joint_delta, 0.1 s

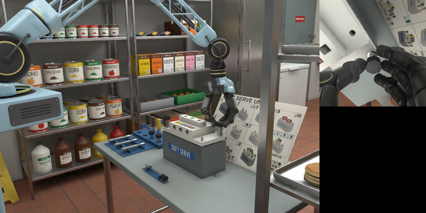R joints 4 50 -30 94 31 43 -1, 717 -313 205, 1 -5 -100, 70 -71 4, 25, tips 0 -23 176, 30 14 175, 0 25 179, -30 14 175. Torso joints 615. Base. Camera -204 -892 527, 69 68 -23, 70 -72 -3

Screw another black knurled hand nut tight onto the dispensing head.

R455531428485561539711485t500515495i500500500m500485495r500500500 B500500500
